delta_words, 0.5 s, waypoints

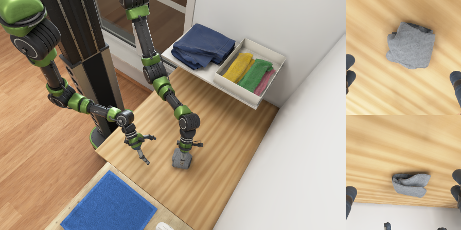R -67 1127 456, 58 81 -9, 14 1 99, 125, tips 0 -72 145, 12 71 147, -12 71 147. L 112 1085 443, 2 99 14, -14 14 -98, 125, tips 0 71 146, 12 -70 147, -12 -71 146. Base. Camera 1241, 4 85 52, 100 -5 0

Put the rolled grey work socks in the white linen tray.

R right 0 open 1t500500500i500500500m500500500 L left 2 down 129 away 2 tipnear 2 cw 1 open 1t500500500i500500500m500500500 B500500500
